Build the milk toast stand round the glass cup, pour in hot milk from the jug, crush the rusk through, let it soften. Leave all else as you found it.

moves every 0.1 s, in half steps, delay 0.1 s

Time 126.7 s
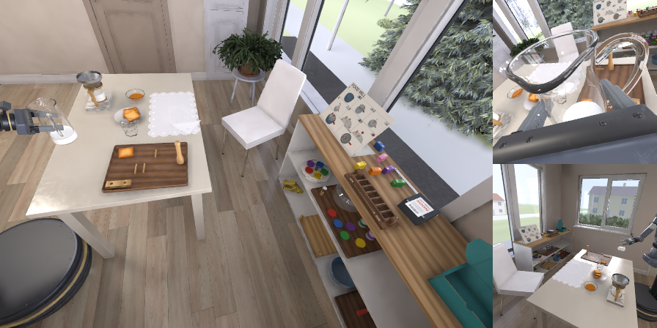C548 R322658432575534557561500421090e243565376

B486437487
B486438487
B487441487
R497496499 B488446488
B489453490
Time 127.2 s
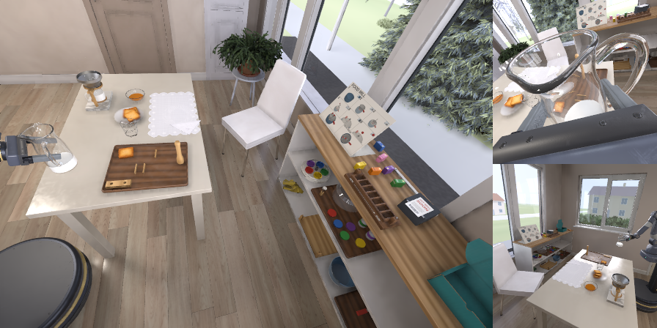C548 R340658394577534553557500418090e258565342

B491461492
B493470494
B496481496
B498491498
B503495498
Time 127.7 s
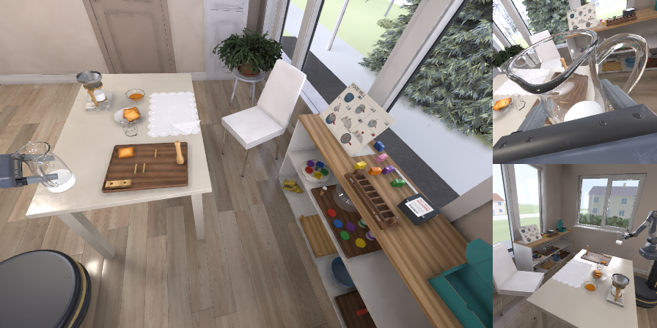C548 R348658375579534552555500416090e266565322

B512491497
B522484496
B530476494
B537470492
B542465491
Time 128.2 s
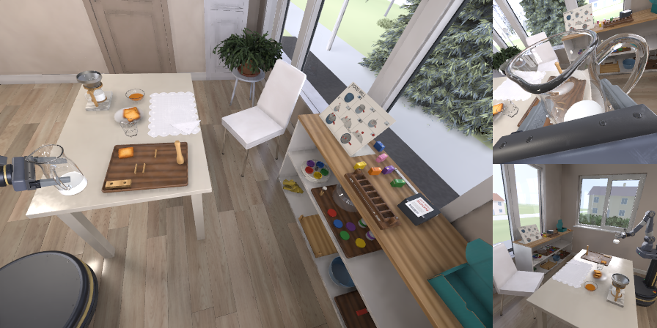C548 R362657373579534550553500415090e277565321

B546462490
B549460490
B550459490
B547461490
B544464490
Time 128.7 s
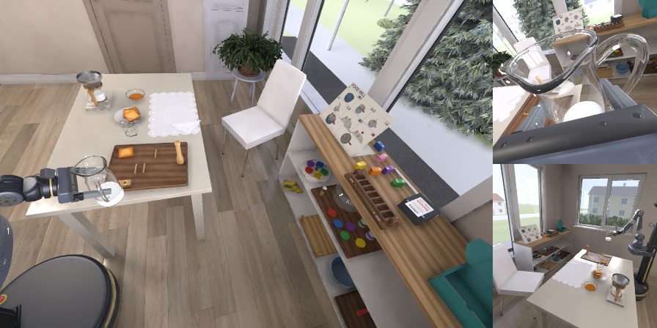C548 R399658363581534547550500414090e311565315

B540468491
B533474493
B525480495
B516487497
B507494499
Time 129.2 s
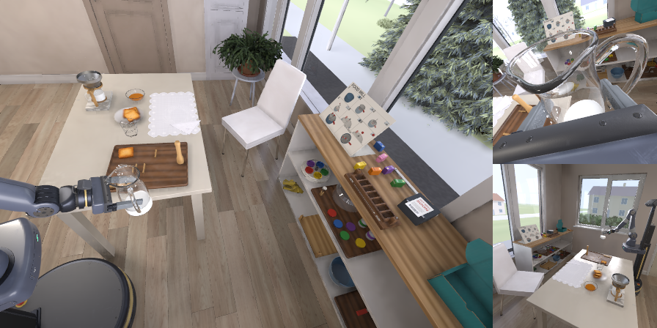C548 R424658356582534545548500412090e337565309

B503499499
B506500498
B511499498
B516497497
B521496495
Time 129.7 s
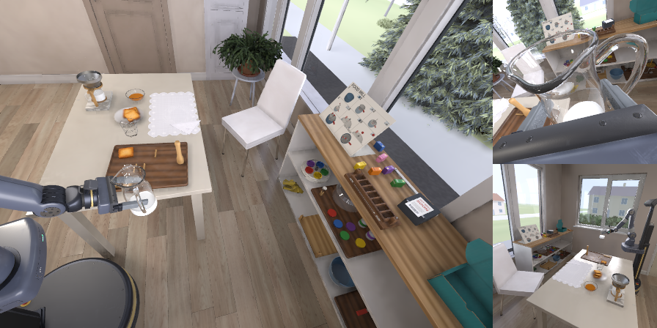C548 R430658356583534544547500412090e344565310

B526495494
B531495493
B534494493
B538493492
B543492490
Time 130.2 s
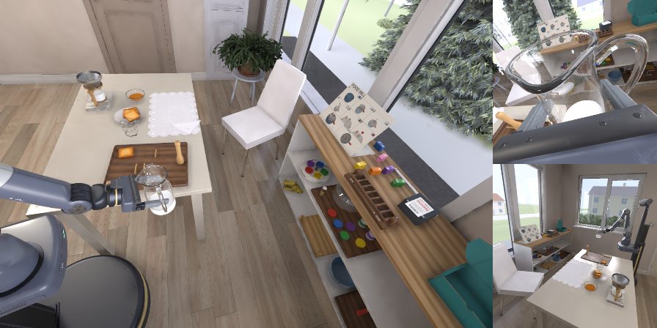C548 R446658358584534542545500411090e357565314

B547492489
B550491489
B554491488
B557490487
B561489486
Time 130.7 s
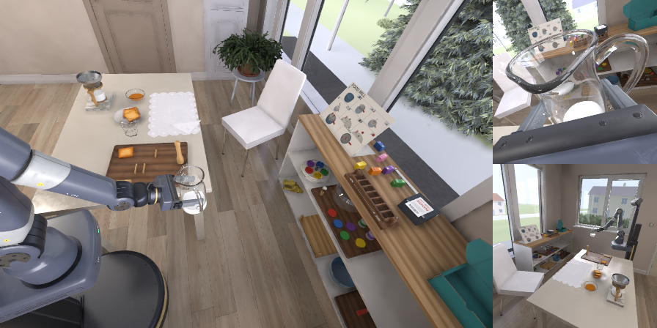C548 R475658360586534539541500409090e383565319

B563489486
B564489486
B566488485
B569487485
B571487484
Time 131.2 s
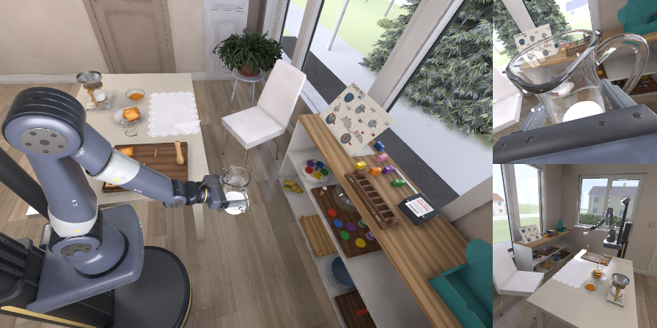C548 R513658361588534534536500407090e419565326

B571487484
B571487484
B573487484
B572487484
B572487484
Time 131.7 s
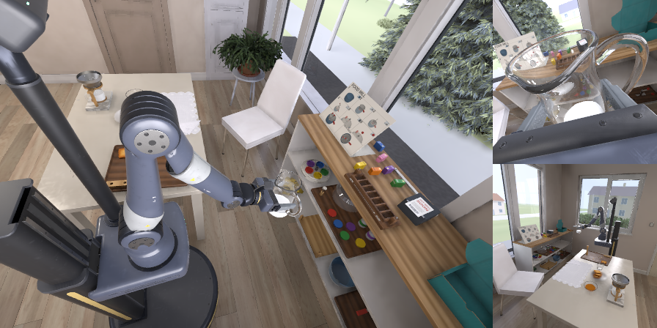C548 R561658360590534528529500404090e467565331

B572487484
B572487484
B569487484
B568487484
B566488485
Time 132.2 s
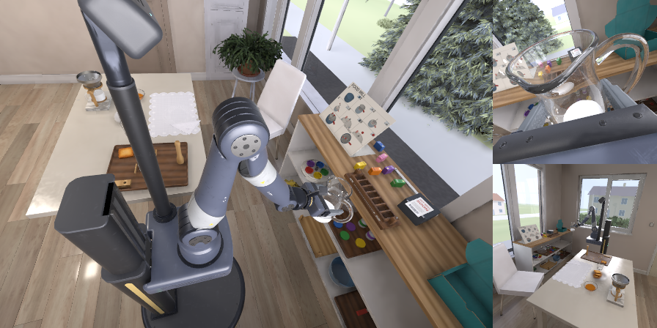C548 R599658356591534523524500403090e500565332

B564489486
B562489486
B559489487
B555490488
B553491488
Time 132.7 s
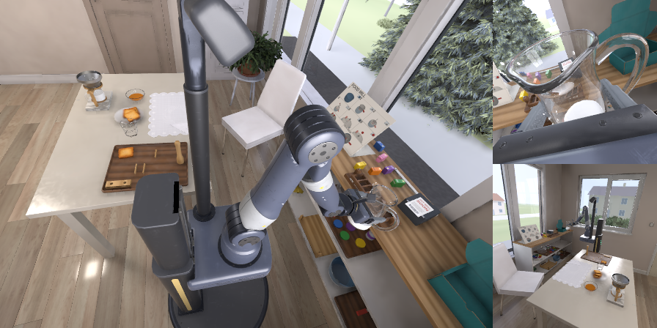C548 R635658350592534518519500402090e536565332

B550491489
B546492490
B542493490
B537494491
B533494493
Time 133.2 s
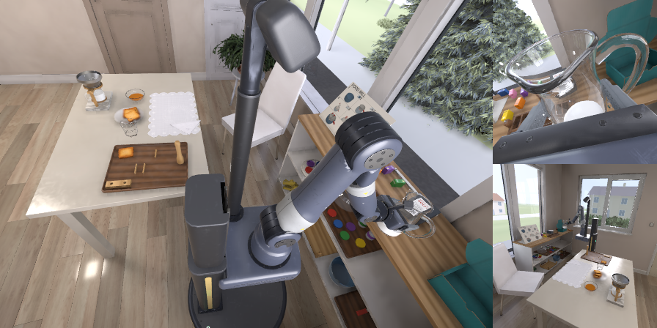C548 R664658344593534514514500401090e567565330

B528495494
B525495494
B520496495
B515498497
B510499498
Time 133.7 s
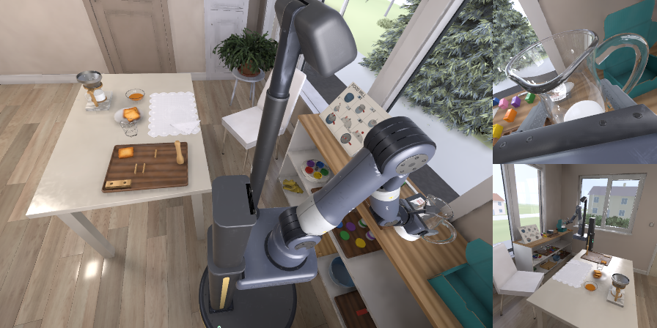C548 R677658341593534512513500401090e579565329

B505499499
hold
hold
hold
hold
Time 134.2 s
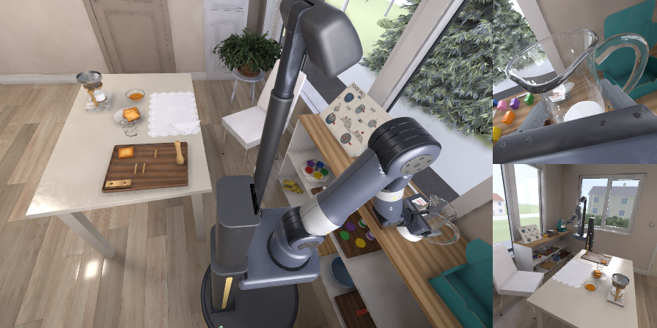C548 R678658341593534512512500401090e582565329

R514508501
R531520506
R548532508
R558540510
R564542509
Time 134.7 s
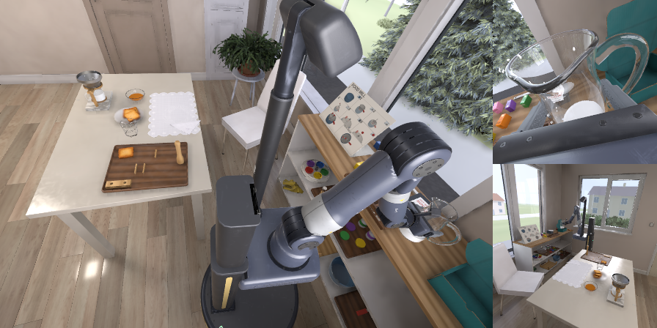C548 R689665343593534512512500401090e595570331

R566540508
R568536509
R570534508
R570532508
R569532506
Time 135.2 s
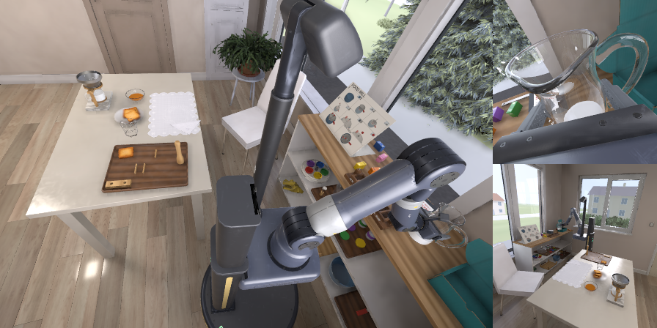C548 R706675345593534512512500401090e611579333

R567532507
R569534506
R567536507
R562540505
R548542504
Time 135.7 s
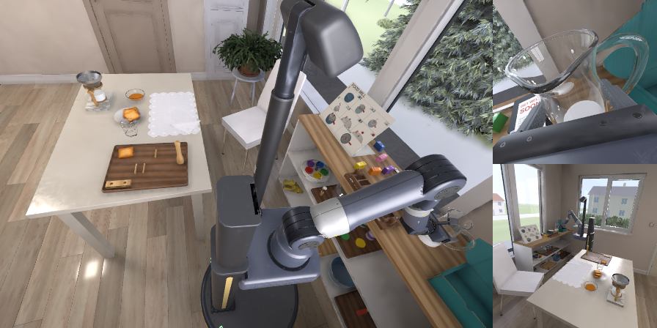C548 R726686348593534512512500401090e626593335

R535540502
R519532501
R504522500
R499510498
R497500499
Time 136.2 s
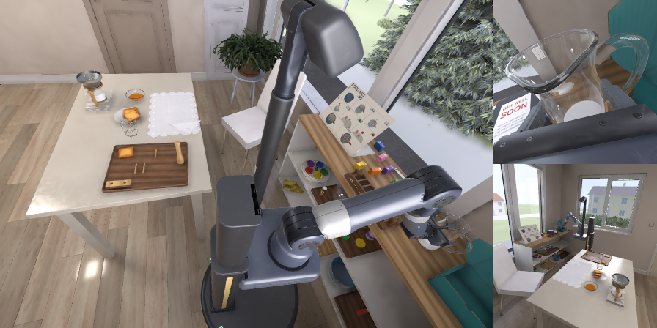C548 R733696348593534512512500401090e634604336

hold
hold
hold
hold
hold
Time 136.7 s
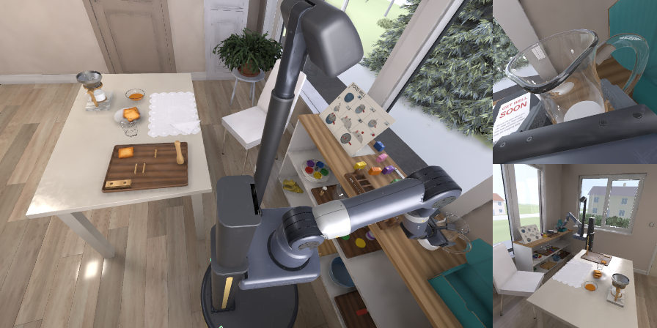C548 R733696348593534512512500401090e634604336

hold
R497498499
R497502499
R499504498
R499504498
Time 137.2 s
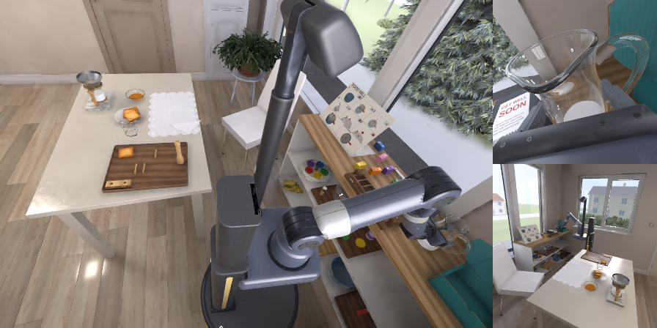C548 R733697348593534512512500401090e634605336

R497504499
R497504499
R497496499
hold
hold
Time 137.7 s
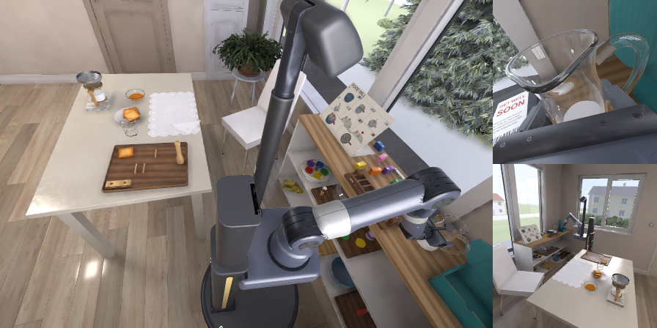C548 R733698349593534512512500401090e635606336

hold
hold
hold
R499498498500500500514
hold
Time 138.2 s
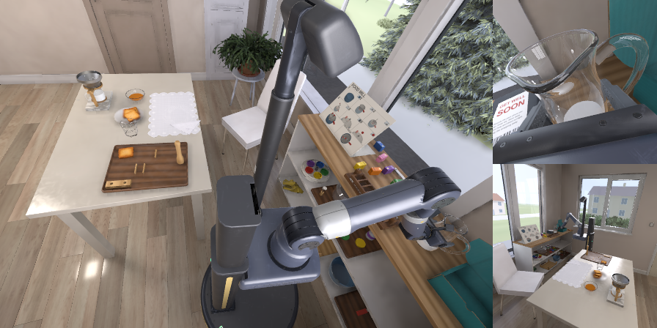C548 R733698348593534512512500401090e635606336

hold
hold
R495500498
R480492497
R460484494
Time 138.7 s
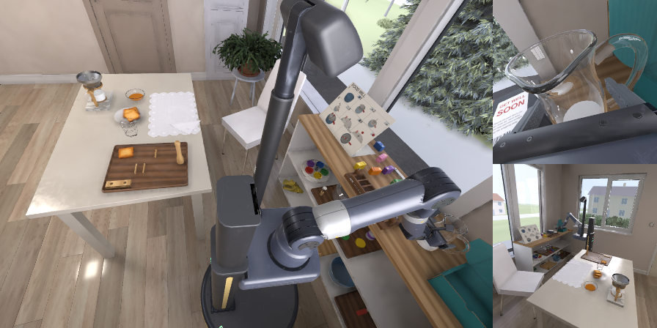C548 R732698348593534512512500401104e634604336

R446478493
R439476492
R436474491
R439474492
R439474492
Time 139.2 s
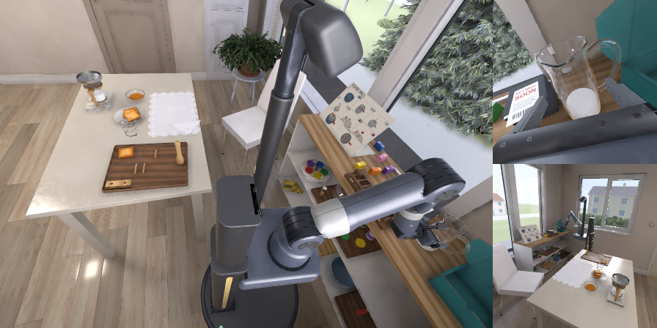C548 R716691346593534512512500401104e627594335

R436474491
R445474491
R455476492498500501500
R473480492495500503500
R488484491491500505500
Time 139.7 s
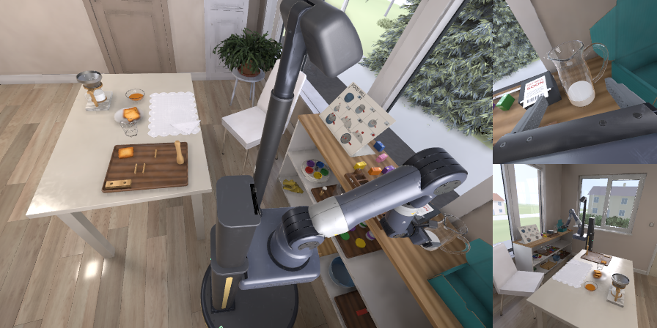C548 R703686344593535511513499401104e620587334

R497490490488498507500
R497496490489496508500
R496498488489496508500
R495500487487496509500
R494502485483496511500
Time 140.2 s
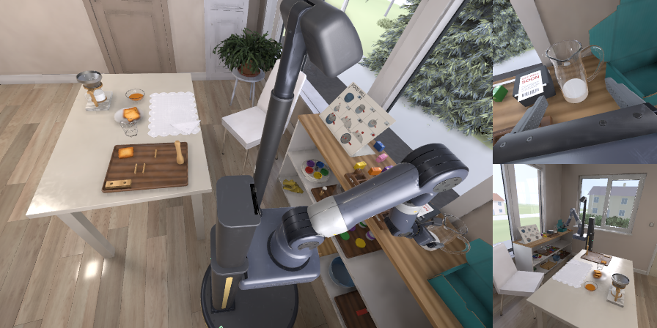C548 R702684342590542510516489402104e615582332

R491504482480494513500
R487506480477492517500
R484508475475490520500
R481508474473488521500
R477508474474486523500
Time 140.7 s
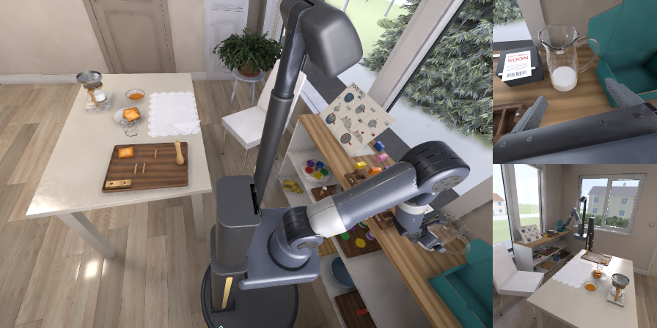C548 R699686336582557505526472408104e611579330

R475508475476486522500
R474508473477484521500
R472508474478484523500
R471506475478482523500
R467506477478482523500
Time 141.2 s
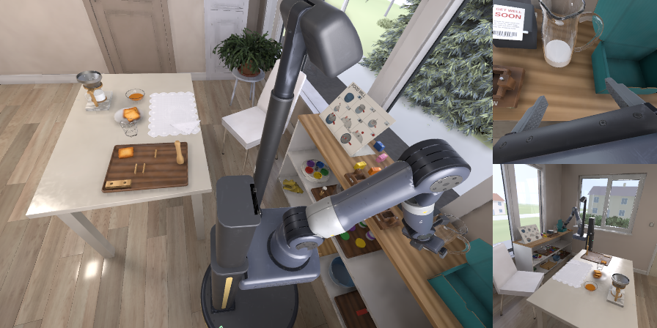C548 R692688329567574502547460421104e606575327

R463504474481480524500
R462502475482480526500
R460500476484478525500
R458498477486478524500
R456496478486478525500
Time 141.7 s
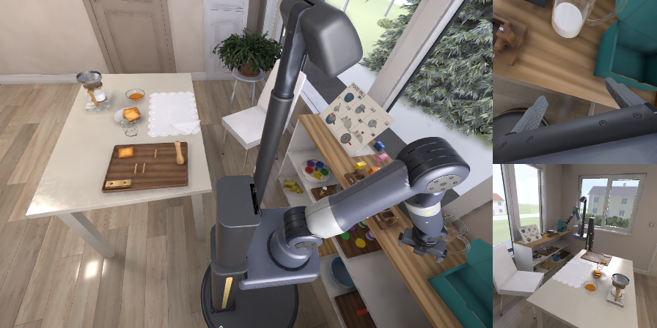C548 R680689322546589499572462442104e600572324

R455494479486476525500
R453494480488474525500
R452492483493476524500
R449490482493476524500
R448488483494474526500
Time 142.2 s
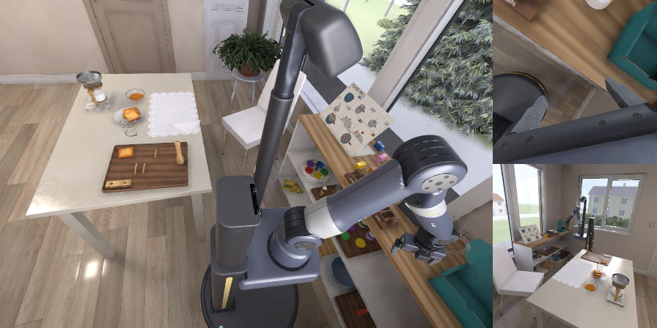C548 R667687317524597498591477465104e595569323

R447486486495474525500
R448484487499474523500
R451484490501476522500
R463486490501482518500
R474490494499488512500
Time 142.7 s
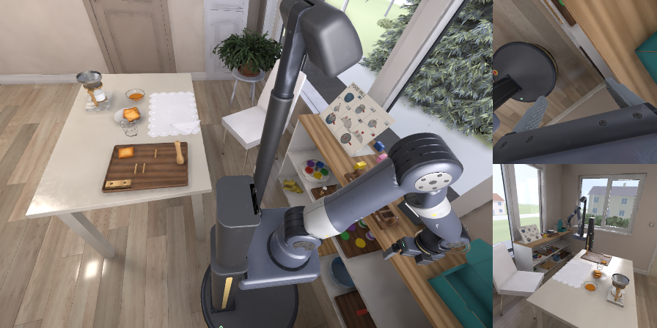C548 R654683314504600500599496487104e590568321

R485494497499492507500
hold
hold
hold
hold
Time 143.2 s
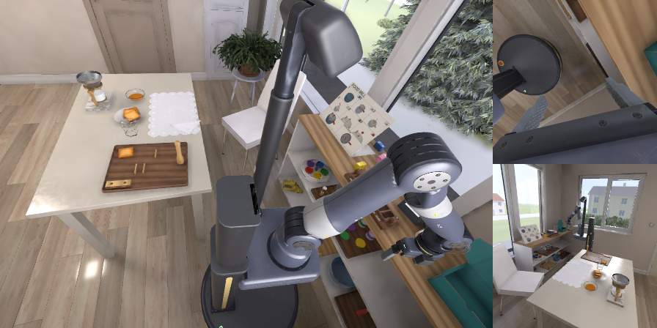C548 R652682313500600500600500491104e590567321

hold
R498502501
hold
hold
hold
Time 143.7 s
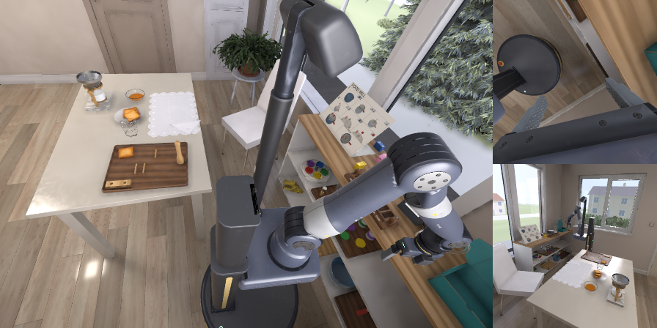C548 R652683314500600500600500491104e590567322

B499500500
B496500500
R499498498 B492501501
B488502502
B483502502
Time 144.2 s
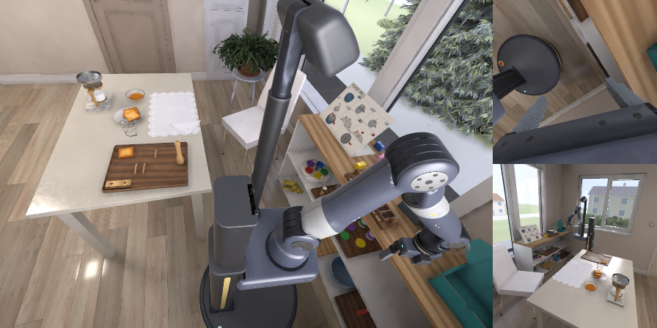C548 R649683314500600500600500491104e587567322

B479502503
B474502503
B470503504
B466503504
B463504505
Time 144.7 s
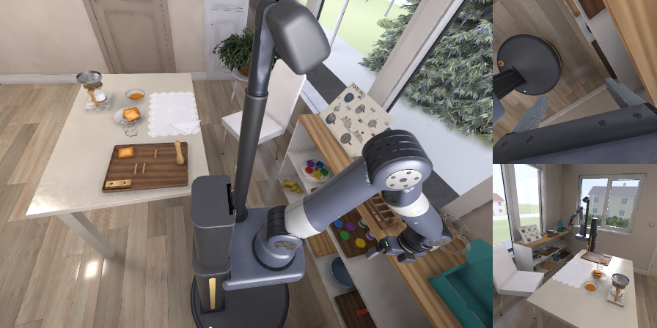C548 R636683315500600500600500492104e576567322

B459504505
B455505506
B451505506
B447505507
B445505507
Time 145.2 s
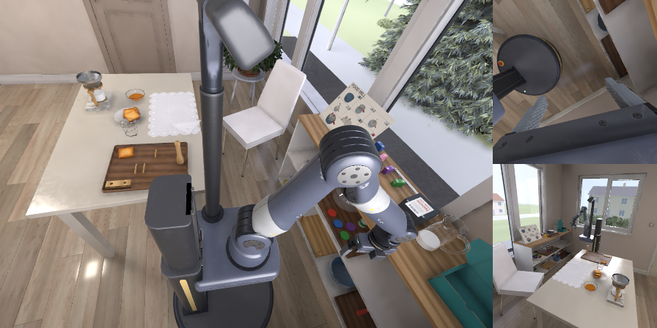C548 R612683316500600500600500494104e552567322

B443505507
B441506507
B437506508
B435506508
B432506509
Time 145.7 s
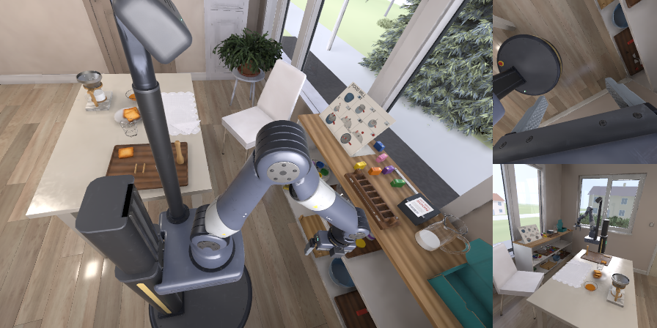C548 R579683317500600500600500497104e520567321

B430507509
B429507509
B429507509
B427507509
B427507509
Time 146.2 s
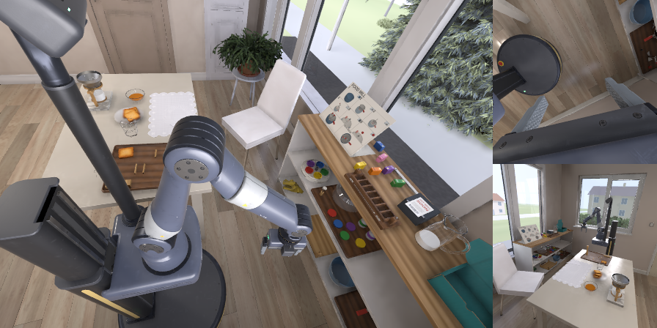C548 R536683317500600500600500501104e473567318

B426507509
B426507510
B426507510
B426507509
B427507509
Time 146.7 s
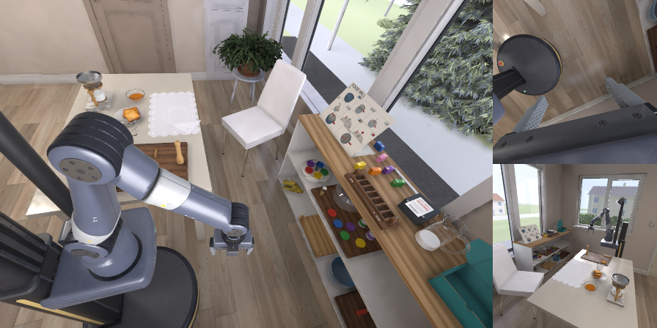C548 R499683316500600500600500504104e440567315

B429506509
B429506509
B430507509
B432507509
B435506508
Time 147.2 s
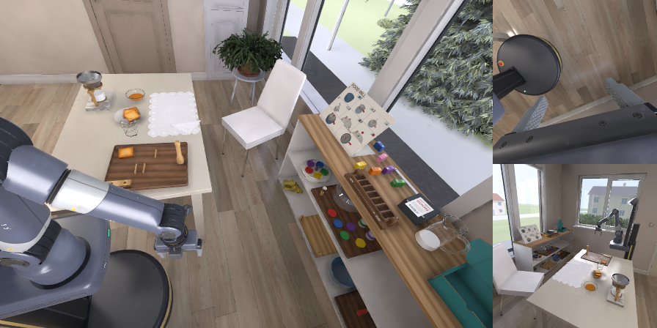C548 R456683312500600500600500508104e393567309

B437506508
B439506508
B442506507
B444505507
B447505507
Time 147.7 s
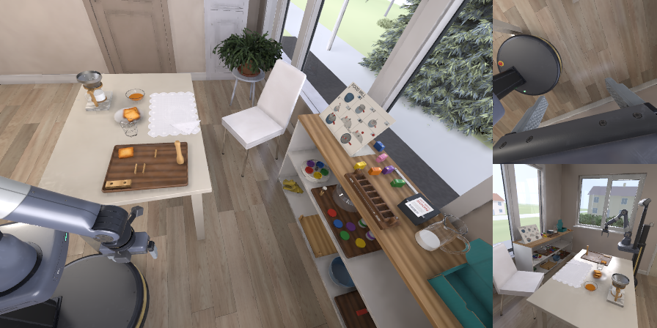C548 R426683309500600500599500511104e366567305

B450505506
B454505505
B458504505
B461504505
B465503505
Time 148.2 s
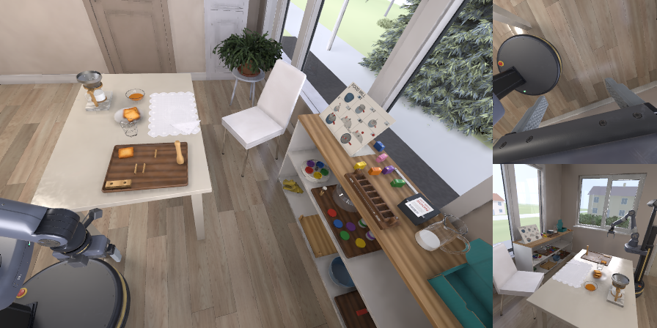C548 R401682306501600500599499513104e340567300

B469503504
B474502503
B478502503
B482502503
B486502502
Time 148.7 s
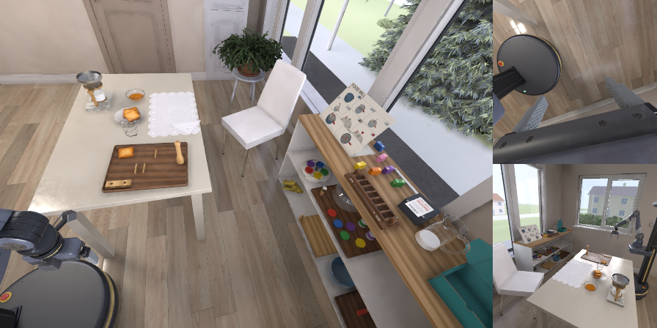C548 R386683303500600500599500514104e324567297

B490501501
B495500500
B497503500
B495511502
B490522503
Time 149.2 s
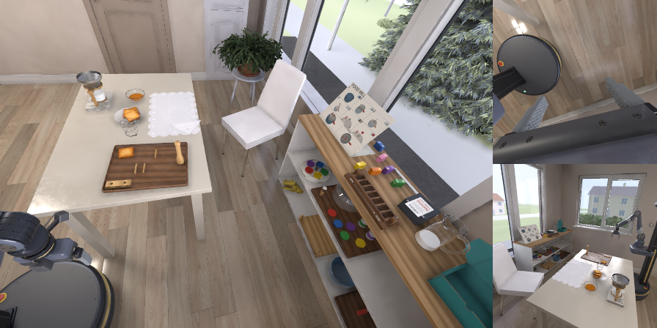C548 R382683303500600500599500515104e319567296

B485533504
B481542505
B478549506
B476554506
B474557506
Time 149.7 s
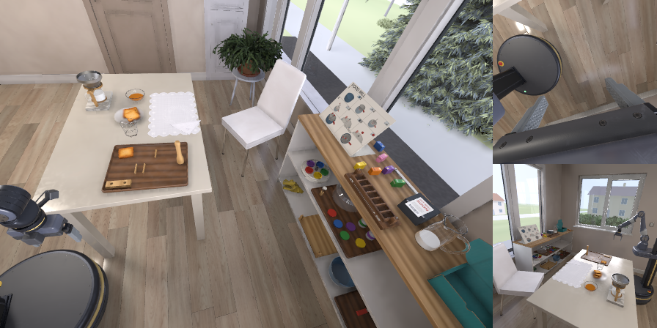C548 R362683325500600500599500517104e300567317

B474556507
B475553507
B477549506
B481542505
B485533504
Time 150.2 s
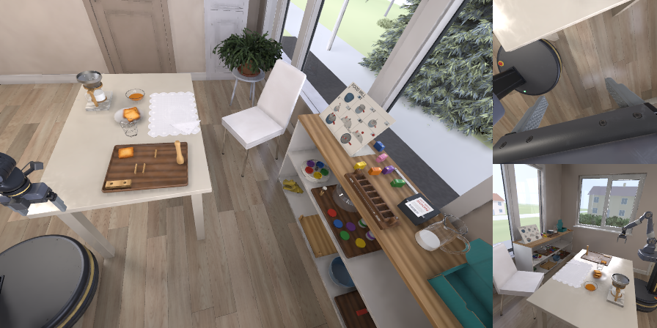C548 R340683347501600500598500519104e280567335

B490522502
B495511501
B500507501
B502515502
R499500503 B503529504
